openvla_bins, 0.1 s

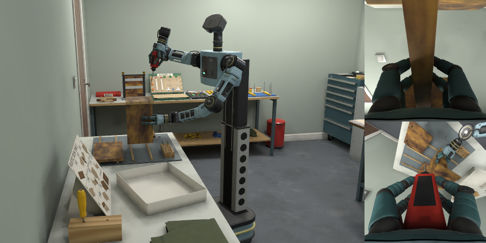R -186 -397 2453, -32 95 1, 66 23 -71, 35, tips 19 -26 129, 19 25 130, -19 25 130, -19 -25 130. L -256 -11 2364, -98 4 -19, 19 23 -95, 8, tips 19 9 130, 19 -16 130, -19 -16 130, -19 9 130. Base. Camera 759, 0 -97 -24

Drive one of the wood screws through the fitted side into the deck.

135 133 124 133 117 120 46 128 128 128 128 128 128 128 128 128 128 128 128 128 128 128 128 128 128 0 128 128 128 128 128 128 128 128 128 128 128 128 128 128 128
